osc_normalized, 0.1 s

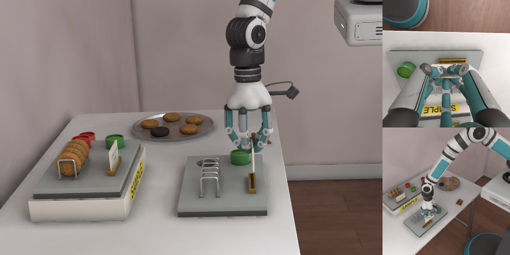R 404 454 111, -1 9 -100, 77 63 5, 13, tips 0 -16 146, 15 -5 146, 8 12 146, -8 11 146, -14 -4 146. Base. Camera 363 1808 617, 12 -94 -32, -99 -11 -6

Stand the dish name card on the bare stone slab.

[0.001, 0.032, -0.021, -0.001, -0.002, -0.008, 0.83, 0.000, 0.000, 0.000, 0.000, 0.000, 0.000, 0.000, 0.007, 0.001, 0.000, 0.000, 0.000, 0.000, 0.000, 0.000, 0.000, 0.000, 0.000]
